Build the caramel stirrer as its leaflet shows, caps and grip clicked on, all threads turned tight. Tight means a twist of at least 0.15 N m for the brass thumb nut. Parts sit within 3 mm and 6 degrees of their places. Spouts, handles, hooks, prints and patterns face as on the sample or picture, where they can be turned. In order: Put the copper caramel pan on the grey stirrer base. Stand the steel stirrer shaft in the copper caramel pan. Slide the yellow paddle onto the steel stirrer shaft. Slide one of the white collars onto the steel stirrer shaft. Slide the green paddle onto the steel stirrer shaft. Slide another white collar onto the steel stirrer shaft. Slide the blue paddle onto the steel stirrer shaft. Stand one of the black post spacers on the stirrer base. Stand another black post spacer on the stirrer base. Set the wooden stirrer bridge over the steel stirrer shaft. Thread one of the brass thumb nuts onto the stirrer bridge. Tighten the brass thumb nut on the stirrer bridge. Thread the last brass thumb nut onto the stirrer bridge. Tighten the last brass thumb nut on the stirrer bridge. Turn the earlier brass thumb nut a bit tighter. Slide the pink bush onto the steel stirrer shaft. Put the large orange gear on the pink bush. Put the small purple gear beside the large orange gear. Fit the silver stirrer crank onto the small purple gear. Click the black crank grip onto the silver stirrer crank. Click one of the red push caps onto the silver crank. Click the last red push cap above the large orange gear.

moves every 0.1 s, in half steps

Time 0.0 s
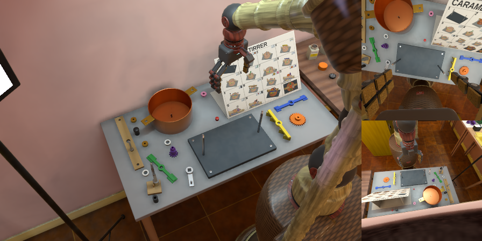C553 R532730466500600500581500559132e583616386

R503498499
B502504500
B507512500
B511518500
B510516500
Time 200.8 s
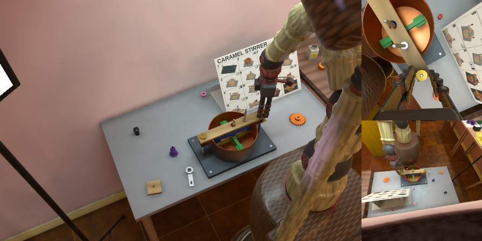C553 R566776467500600500497500600036e579620410

R502496496502396501500
R502496496500398500486
R501496498500418500500
R500498500500442500500
R501498498500470500500
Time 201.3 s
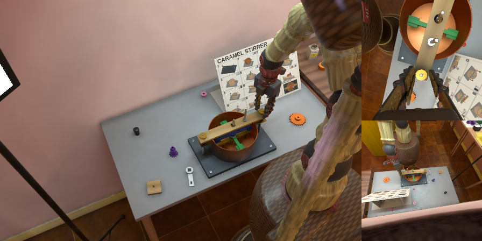C553 R567776467500600500430500572036e579620409

R501498498500490500500
hold
hold
hold
R501496498500522500500
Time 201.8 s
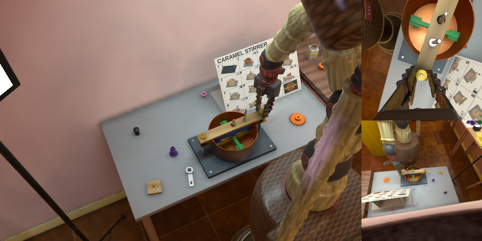C553 R567776467500600500430501572027e579620409

R501496498500546500493
R501496498500572500504
R501496498500592500500
R501496498500602500500
R501496498500606500500
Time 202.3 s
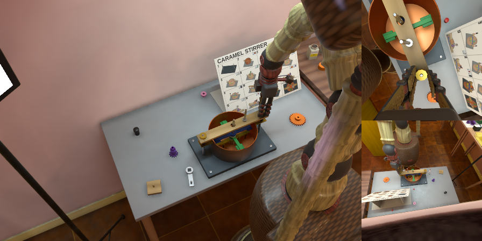C553 R567776467500600500501500600026e579620409

R499496497500606500500
R499496497500604500500
R499496497500604500500
R499496497501606498500
R499496497501606498500
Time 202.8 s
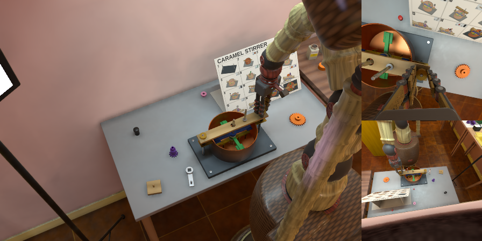C553 R567776467500600500584500554026e579620409

R497496497500604500500
R497496497500604500500
R497496497500604500500
R497496497500606500500
R497496497500606500500
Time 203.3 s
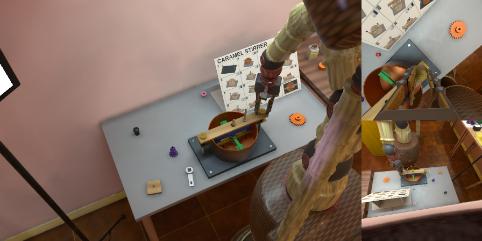C553 R567776467500600500592500460026e579620410

R497496497500604500500
R496496498501604498500
R496496498501606498500
R496496498500606500500
R496496498500604500500
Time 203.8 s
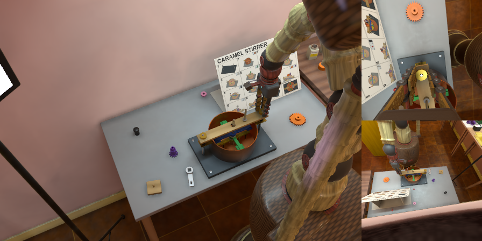C553 R567776467501600500518500402026e579620410

R496496498500604500500
R496496500502604501500
R497496501502604501500
R497496501502606501500
R497496501502602501510
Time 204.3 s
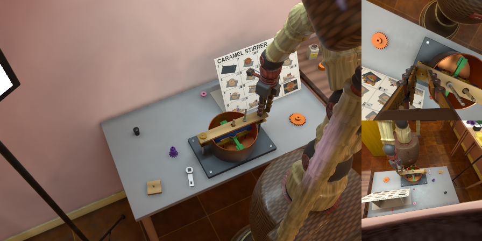C553 R567776467500600499435500424026e579620410

R497496501502582501500
R497496501500558500500
R498496499500530500500
hold
R501498498
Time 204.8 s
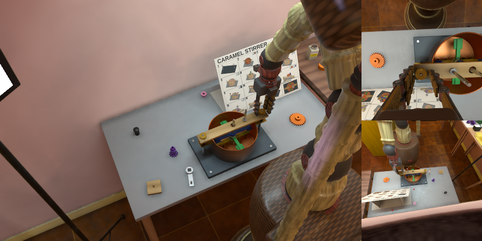C553 R566776467500600499408500460037e579620410

R501496498502500501500
hold
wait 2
R501498498
hold
hold
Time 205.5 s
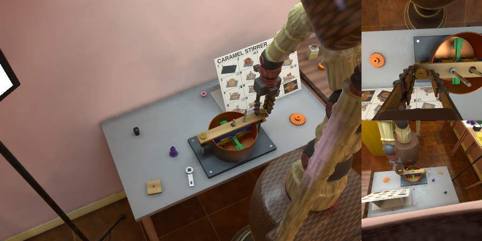C553 R566776467500600500408500460037e579620410

R501498498500474500500
R501498498500444500500
R501498498500416500500
R501496498500400500500
R501496498500392500500
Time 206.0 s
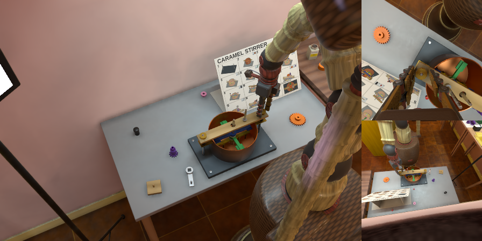C553 R566776467500600500453500412037e579620410

R501496498500390500500
R501498498500390500500
R501498498499392502500
R503496499499392502500
R503496499502390501500
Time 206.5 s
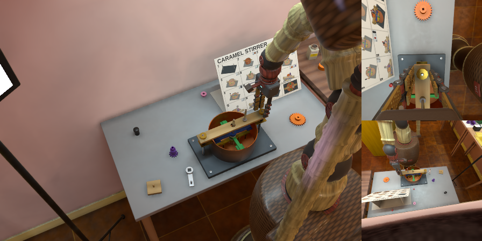C553 R566776467500600500542500409037e579620410

R501496498502390501500
R500498496500392500500
R502498496500392500500
R501498498500390500500
R501496498500390500500
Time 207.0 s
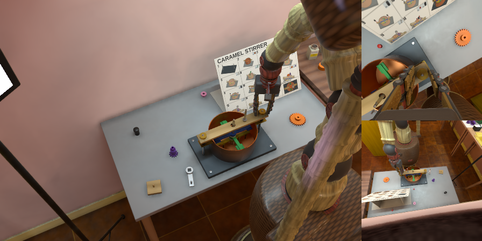C553 R566776467500600501599500489037e579620409

R501498498500390500500
R501498498500390500500
R501498498500392500500
R501496498500392500500
R501496498500390500500
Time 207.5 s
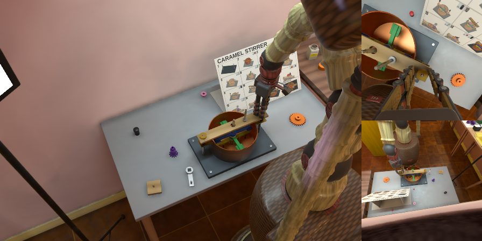C553 R566776467500600500553500585037e579620410

R501496498500390500500
R501498498500390500500
R501498498500390500500
R501498498500394500486
R501496498499410502500
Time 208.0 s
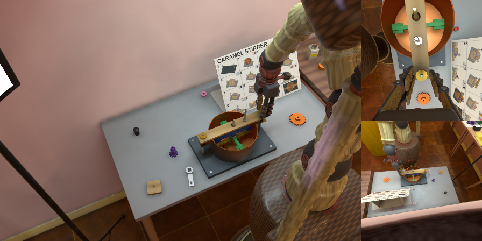C553 R566776467500600500457500590037e579620410

R501496498499432502500
R501496498502462501500
hold
R501498498500498500500
R500496500500500500493
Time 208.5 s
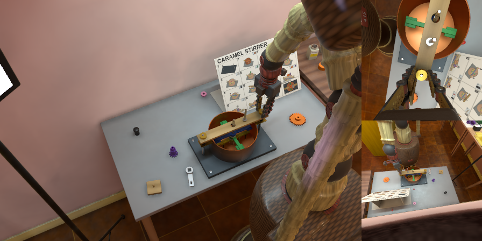C553 R567776467500600500436500577027e579620410

hold
hold
R500496500500528500500
R500496500500558500500
R501496498500584500500
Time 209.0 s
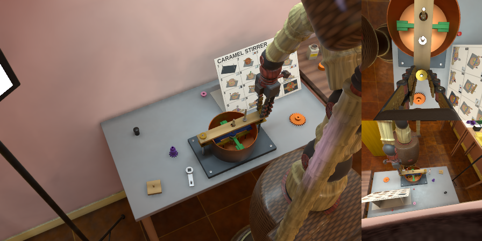C553 R567776467500600500461500592026e579620410

R501496498500600500500
R501498498500608500500
R501498498500608500500
R501498498500608500500
R500498496500610500500
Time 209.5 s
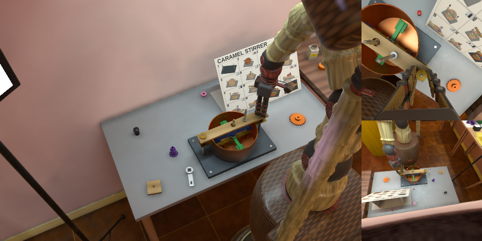C553 R567776467499600500548500588026e579620410

R500498496498610499500
R500498496498610499500
R500498496500610500500
R498498495500610500500
R498498495500610500500
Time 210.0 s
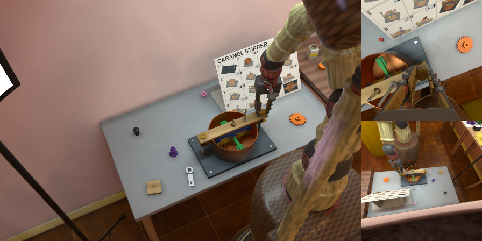C553 R567776467500600500600500504026e579620410

R497498497500610500500
R497498497500608500500
R497498497500608500500
R495498496498610499500
R494498498498610499500
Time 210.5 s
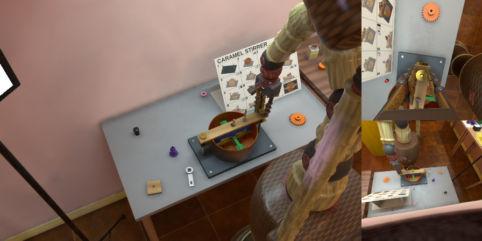C553 R567776467500600500556500417026e579620410

R494498498500610500500
R496498498500610500500
R496498498500610500500
R496498500502610501500
R496498500502608501500
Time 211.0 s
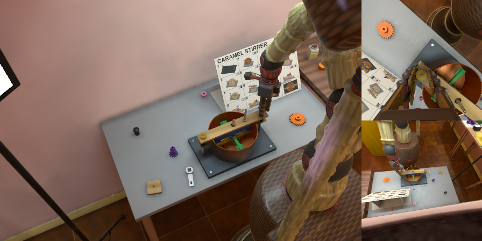C553 R567776466500600499449500414026e579620410

R496498500502606501510
R497498501502592501500
R497498501502570501500
R497496501501540498500
hold
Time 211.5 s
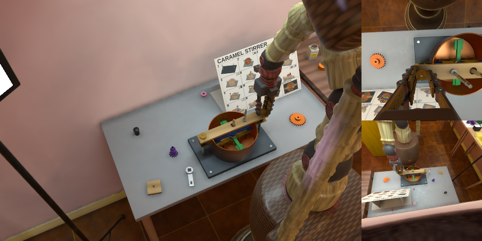C553 R567776467501600499408500461028e579620411

hold
hold
hold
hold
hold
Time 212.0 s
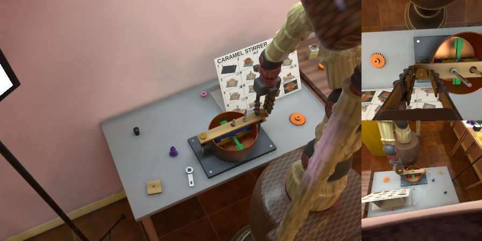C553 R567776467501600499408500461036e578620410

R501498498
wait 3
R501498498502478501500
R501498498501450503500
R501496498499422502500
R501496498500402500500
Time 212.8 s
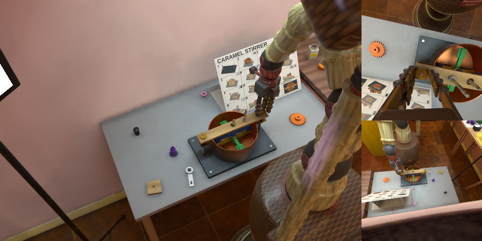C553 R567776467500600500426500432036e579620410

R501498498500392500500
R502498496500392500500
R501496498500392500500
R501496498500390500500
R501498498500390500500
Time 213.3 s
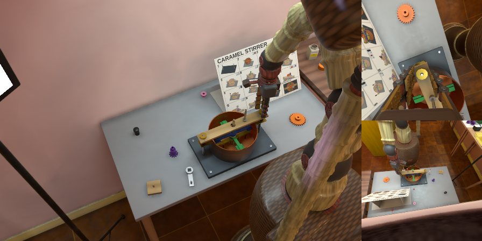C553 R567776467501600500519500402036e579620410

R501498498499390502500
R501498498499390502500
R501496498500392500500
R501496498500392500500
R501496498500390500500
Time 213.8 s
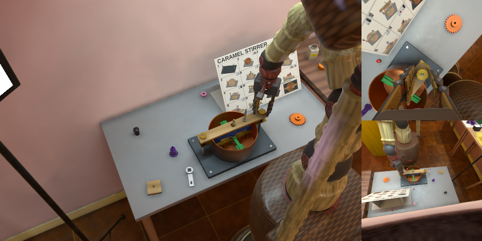C553 R566776467500600500594500465036e579620410

R501498498500390500500
R501498498499390502500
R501498498499392502500
R501498498502392501500
R502498496502390501500
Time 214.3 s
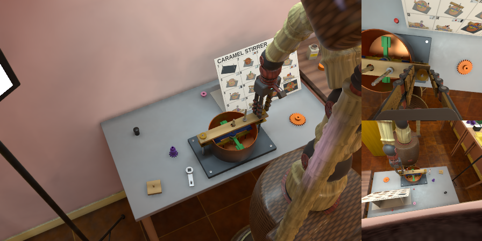C553 R566776467500600500585500553036e579620410

R502496496500390500500
R501496498500390500500
R500496500500390500500
R501498498500392500500
R501498498500396500486
